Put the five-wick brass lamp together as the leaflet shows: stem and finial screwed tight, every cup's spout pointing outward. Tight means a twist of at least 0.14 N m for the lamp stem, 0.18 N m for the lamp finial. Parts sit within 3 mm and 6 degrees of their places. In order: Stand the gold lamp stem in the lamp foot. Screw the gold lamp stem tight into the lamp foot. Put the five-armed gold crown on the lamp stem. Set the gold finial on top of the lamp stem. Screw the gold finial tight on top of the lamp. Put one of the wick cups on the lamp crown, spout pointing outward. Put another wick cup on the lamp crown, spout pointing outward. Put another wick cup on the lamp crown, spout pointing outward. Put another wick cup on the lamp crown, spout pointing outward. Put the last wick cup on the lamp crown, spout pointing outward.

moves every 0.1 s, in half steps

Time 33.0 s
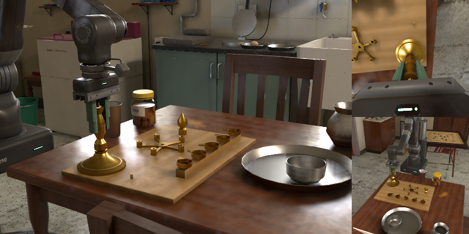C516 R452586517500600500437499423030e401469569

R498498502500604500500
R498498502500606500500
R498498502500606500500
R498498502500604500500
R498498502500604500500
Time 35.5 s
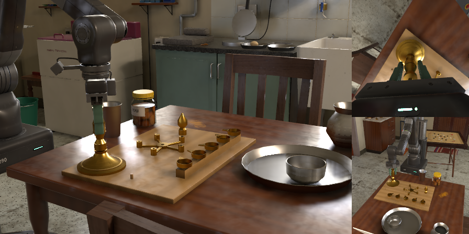C516 R452586517499600501475499597040e402470568

R498498500500394500500
R498498502500396500500
R498498502500396500500
R498498500500396500500
R498498500500396500500
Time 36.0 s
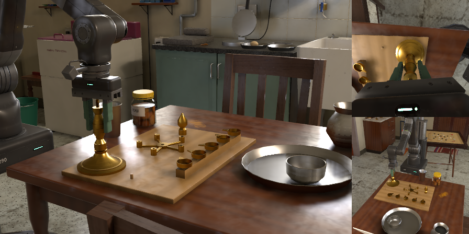C516 R452586517499600500410499543040e402470568

R498498500500396500500
R500500502500396500500
R500500502500396500500
R498498500500396500500
R498498500500396500500
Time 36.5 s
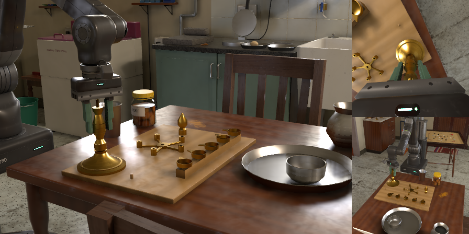C516 R452586517500600499419499441040e401469569

R498498500500396500500
R498500502500396500500
R498498502500396500500
R498498502500396500500
R498498500500396500500
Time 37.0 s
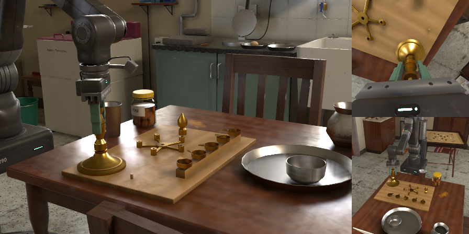C516 R452586517500600500503500400040e401469569

R498500500500396500500
R498500500500396500500
R500498502500396500500
R500498502500396500500
R498498502500396500500
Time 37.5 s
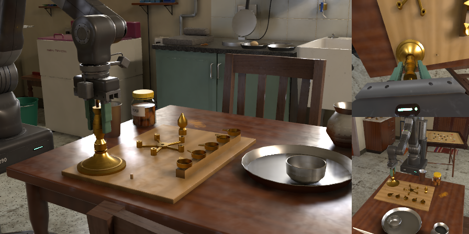C516 R452586517500600500579500438040e401469568

R498498500500396500500
R498498500500396498500
R498498502500396498500
R498498502500396500500
R498498500500396500500
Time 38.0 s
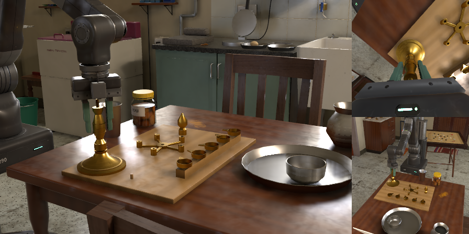C516 R452586517500600501592500540040e401469568

R498500500500402500500
R498500500500438500500
hold
hold
R498498502500500498461
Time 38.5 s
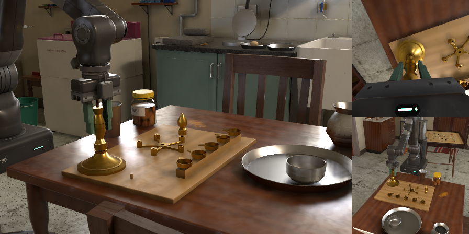C516 R452587517500600501571500570040e402470568

hold
hold
hold
hold
hold
R498498500500544500500
